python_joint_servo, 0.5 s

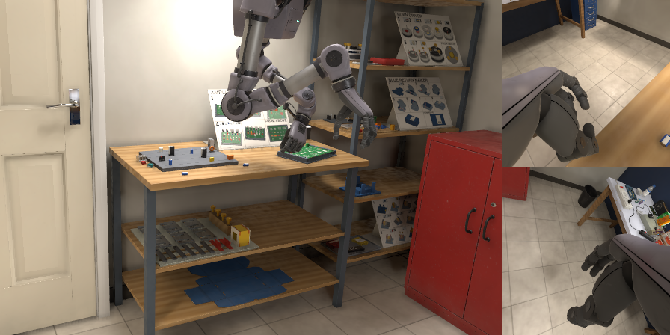R joints -15 3 140 0 -100 0, 313 -288 283, -21 -5 -98, 98 0 -21, 60, tips 15 9 125, 24 84 126, 5 84 125, -14 85 122, -36 84 110. L joints -48 29 115 60 -73 -58, 22 286 85, -51 -3 -86, -35 92 18, 11, tips 16 -28 109, 22 -64 110, 5 -44 74, -11 -40 66, -27 -38 60. Torso joints 659. Base. Camera 374 -1653 564, -23 93 -27, 97 25 6
right.servo_j([-0.261, 0.050, 2.442, -0.006, -1.745, -0.001])
right.gripper.move(0.060)
right.move_thumb(0.015, 0.009, 0.125)
right.move_index(0.024, 0.084, 0.126)
right.move_middle(0.005, 0.084, 0.125)
right.move_ring(-0.014, 0.085, 0.122)
right.move_little(-0.036, 0.084, 0.110)
left.servo_j([-0.836, 0.514, 2.006, 1.054, -1.279, -1.016])
left.gripper.move(0.011)
left.move_thumb(0.016, -0.028, 0.109)
left.move_index(0.022, -0.064, 0.110)
left.move_middle(0.005, -0.044, 0.074)
left.move_ring(-0.011, -0.040, 0.066)
left.move_little(-0.027, -0.038, 0.060)
torso.move(0.659)
base.move(0.000, 0.000, 0.000)

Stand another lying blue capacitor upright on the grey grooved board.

right.servo_j([-0.260, 0.046, 2.442, -0.008, -1.745, -0.003])
right.move_ring(-0.015, 0.086, 0.122)
left.servo_j([-0.831, 0.480, 2.002, 1.054, -1.275, -1.173])
left.move_index(0.022, -0.065, 0.110)
left.move_middle(0.005, -0.044, 0.075)
